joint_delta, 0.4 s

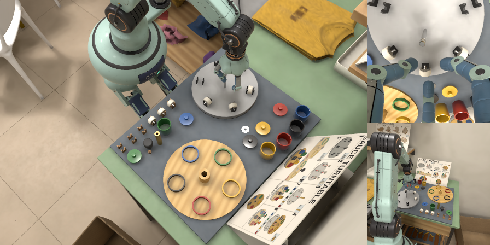R joints -12 7 112 -3 50 -17, 391 83 136, -1 0 -100, 86 51 -1, 36, tips 0 -26 147, 23 13 147, -23 13 147. Torso joints 172. Base. Camera 797 -463 1171, -36 27 -89, 71 70 -7

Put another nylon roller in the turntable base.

R663409624547465445499t500500500i500500500m500500500
